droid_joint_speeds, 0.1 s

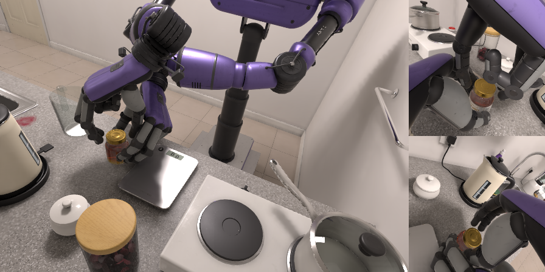R joints 56 5 -47 76 3 -112 83, 896 -170 1017, 0 -1 -100, 63 -78 0, 70, tips 26 32 218, 42 128 219, 11 128 220, -17 71 111, -38 70 101. L joints 57 -10 -82 65 -5 -92 151, 888 -165 952, 65 -30 -70, -45 -89 -5, 61, tips 26 -37 218, 41 -125 219, 11 -124 219, -17 -75 98, -39 -73 89. Torso joints 605. Camera 1314 234 1489, -74 -22 -63, -40 91 14

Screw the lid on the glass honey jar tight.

[-0.08, 0.51, -0.13, 0.58, 0.62, 0.75, -0.98, 0.57, 0.000, 0.000, 0.000, 0.000, 0.000, 0.000, 0.000, 0.000, 0.000, 0.000, 0.000, 0.009, 0.004, -0.012, 0.010, 0.00, 0.00, 0.00, 0.01, 0.00, 0.00, 0.00, 0.72, 0.000, 0.000, 0.000, 0.000, 0.000, 0.000, 0.000, 0.000, 0.000, 0.000, 0.000, 0.000, 0.000, 0.000, 0.000, -0.002]
